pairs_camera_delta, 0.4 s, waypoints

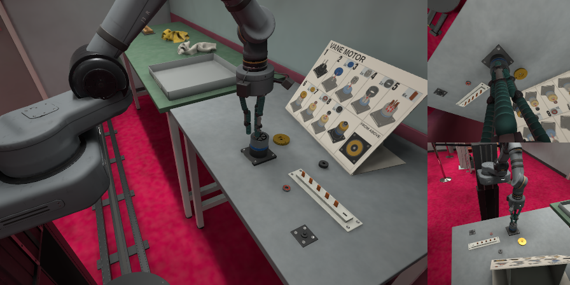R 125 -39 768, 9 80 60, -42 -51 75, 18. Base. Camera 535, -5 -80 -60

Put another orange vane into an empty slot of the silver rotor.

position x=+20 y=-8 z=-41 rotation rx=-1.1 ry=-12.2 rz=-8.7 | base forward=+0 left=+0 turn_left=+0.0
